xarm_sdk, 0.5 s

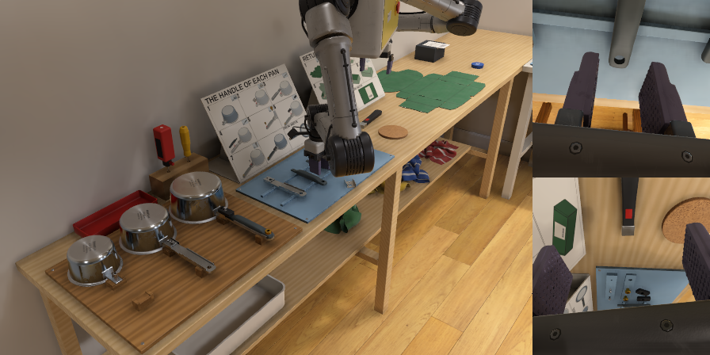R 29 -464 182, 1 14 -99, -100 6 0, 94. L 74 139 61, 0 0 -100, -40 -92 0, 36. Base. Camera -321 1497 865, 34 -79 -51, -93 -37 -4
right.set_servo_cartesian([28.6, -464.1, 182.2, -179.9, 8.0, -93.3])
right.set_gripper_position(850)
left.set_servo_cartesian([73.8, 139.5, 61.0, -180.0, 0.3, -23.3])
left.set_gripper_position(330)
base.move(0.0, 0.0, 0.0)

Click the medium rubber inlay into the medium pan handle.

right.set_servo_cartesian([28.8, -464.4, 182.3, -179.9, 7.9, -93.3])
left.set_servo_cartesian([116.8, 121.0, 28.9, -180.0, 0.2, -23.3])
base.move(-0.1, 0.1, 0.0)
